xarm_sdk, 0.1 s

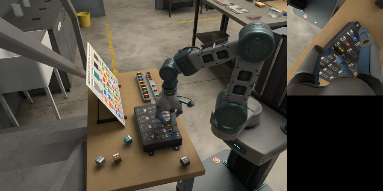R 381 -129 68, 0 0 -100, 96 -27 0, 12, tips 0 -14 156, 97 0 156, 0 17 156, -97 0 156. Base. Camera 760 437 745, -33 -71 -62, -89 46 -5
arm.set_servo_cartesian([380.8, -129.5, 68.2, 179.7, 0.1, 74.2])
arm.set_gripper_position(65)
arm.move_thumb(0.0, -14.4, 156.0)
arm.move_index(97.4, 0.0, 155.8)
arm.move_middle(0.0, 16.8, 156.5)
arm.move_ring(-97.4, 0.0, 155.9)
base.move(0.0, 0.0, 0.0)

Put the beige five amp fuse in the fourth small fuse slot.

arm.set_servo_cartesian([380.3, -128.5, 61.0, 179.9, 0.0, 74.2])
arm.set_gripper_position(3)
arm.move_thumb(0.0, 6.0, 143.5)
arm.move_index(97.5, 0.0, 155.8)
arm.move_middle(0.0, -16.9, 132.7)
arm.move_ring(-97.5, 0.0, 155.8)
